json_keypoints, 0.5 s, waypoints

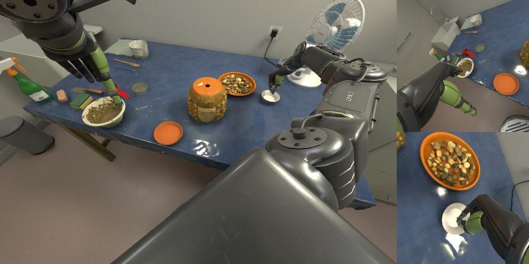R 320 -743 862, -31 7 -95, 92 -25 -31, 0, tips 18 40 123, 17 52 124, 6 45 62, -10 43 56, -22 42 51. L 422 -43 1148, 0 0 -100, -100 0 0, 96, tips 15 12 123, 21 -106 124, 4 -106 125, -13 -107 122, -28 -104 102. Camera 79 -47 1355, 45 -34 -82, -60 -80 0
{"right": {"points": [356.9, -751.1, 976.0, 310.8, -740.3, 865.2, 329.1, -745.3, 859.0], "thumb": [18.2, 40.0, 123.1], "index": [16.7, 52.3, 124.3], "middle": [6.4, 45.0, 62.5], "ring": [-9.7, 43.0, 55.7], "little": [-22.0, 42.2, 50.7]}, "left": {"points": [422.0, -43.2, 1268.4, 363.9, -43.0, 1148.5, 479.9, -42.9, 1148.3], "thumb": [15.0, 12.0, 123.1], "index": [21.1, -105.6, 124.2], "middle": [4.0, -106.2, 125.3], "ring": [-12.6, -106.9, 121.5], "little": [-28.2, -104.4, 102.2]}}

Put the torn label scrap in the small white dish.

{"right": {"points": [356.8, -751.7, 969.7, 310.7, -740.9, 859.0, 329.0, -746.0, 852.7], "thumb": [15.7, 38.0, 124.3], "index": [16.6, 54.3, 125.4], "middle": [6.4, 44.0, 69.6], "ring": [-10.1, 41.5, 61.0], "little": [-21.3, 40.1, 55.7]}, "left": {"points": [422.1, -43.1, 1268.4, 363.9, -42.8, 1148.5, 479.9, -42.8, 1148.3]}}
